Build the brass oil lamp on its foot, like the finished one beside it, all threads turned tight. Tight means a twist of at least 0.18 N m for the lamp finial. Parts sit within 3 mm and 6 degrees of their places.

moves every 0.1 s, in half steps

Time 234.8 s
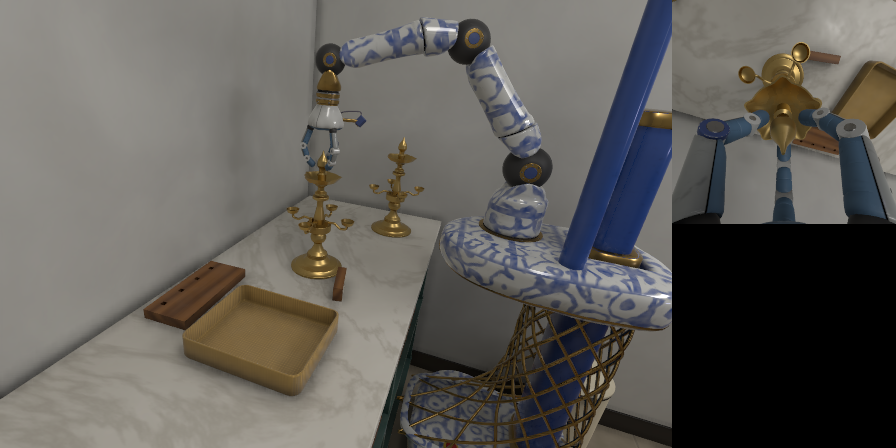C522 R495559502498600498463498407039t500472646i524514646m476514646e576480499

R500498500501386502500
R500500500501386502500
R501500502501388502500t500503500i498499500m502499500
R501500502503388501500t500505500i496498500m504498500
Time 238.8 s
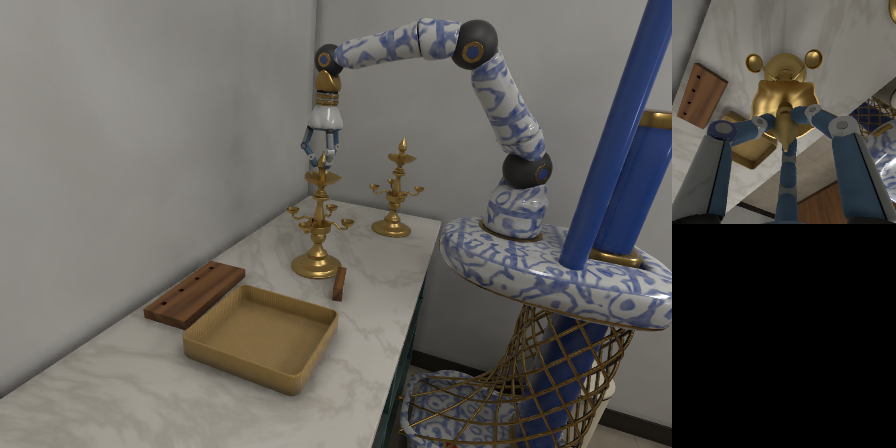C522 R495559502499600499599501483024t500481646i523504646m490514644e572483477

Rt501524486i461495477m517473482
R503500501500484500500
R502500499
hold
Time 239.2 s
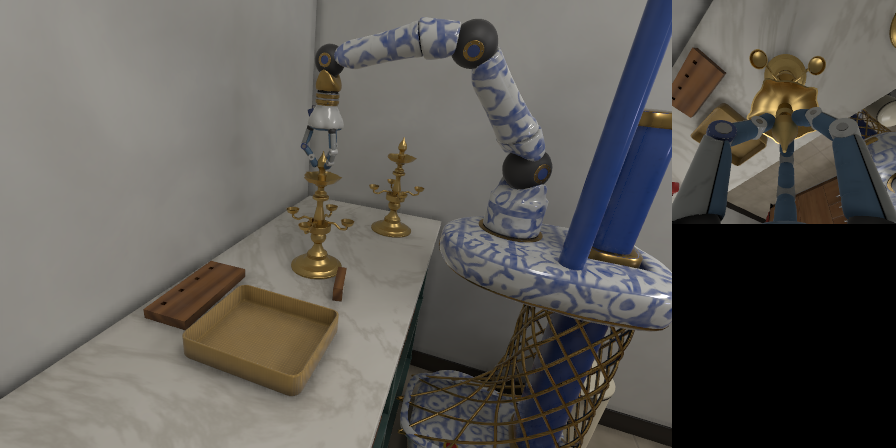C522 R495559502499600499600501498024t500480646i521507646m487512645e572483478

Rt501519490i471490483m519482485
Rt500507497i489498496m506493496
Rt500499500i500501500m499500500
Rt500499500i501501500m499500500
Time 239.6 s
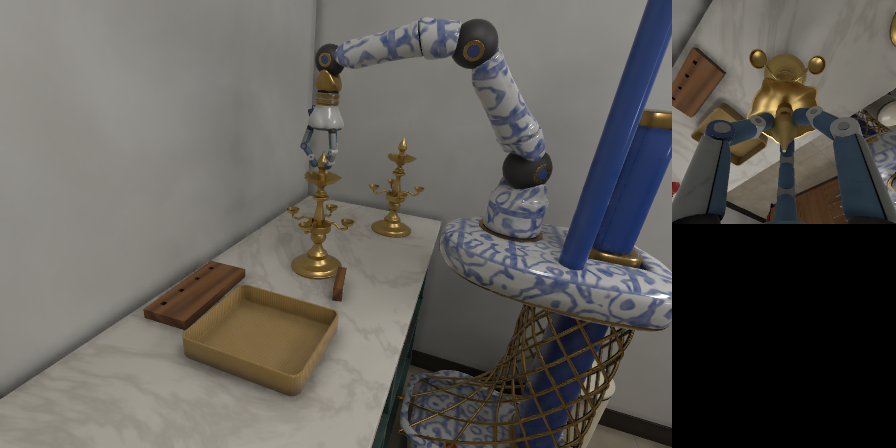C522 R495559502499600499600501497028t500478646i523507646m486513645e572483478

R500500500t500499500i501501500m498500500
Rt500499500i501502500m498501500
Rt500495500i503504500m493503500
Rt500492500i504507500m491503501
